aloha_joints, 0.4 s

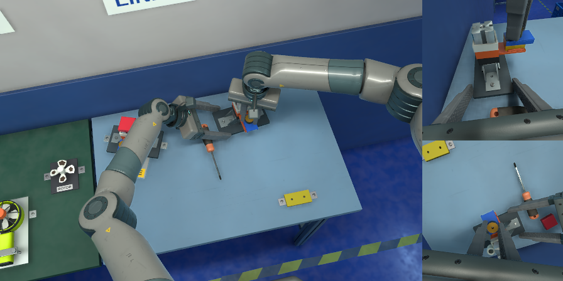R joints 82 10 -93 76 -100 82 -86, 678 10 112, 6 1 -100, 47 88 3, 25. L joints 58 28 -72 59 -67 55 -75, 734 85 19, 8 -74 -66, -99 -11 0, 94. Torso joints 764. Base. Camera 154 213 1123, 43 -7 -90, -22 -98 -3
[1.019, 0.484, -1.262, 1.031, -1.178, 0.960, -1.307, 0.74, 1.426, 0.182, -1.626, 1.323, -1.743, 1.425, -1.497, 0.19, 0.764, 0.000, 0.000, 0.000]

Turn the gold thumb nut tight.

[1.021, 0.486, -1.263, 1.035, -1.179, 0.960, -1.301, 0.69, 1.383, 0.184, -1.549, 1.323, -1.797, 1.479, -0.456, 0.15, 0.762, 0.000, 0.000, 0.000]
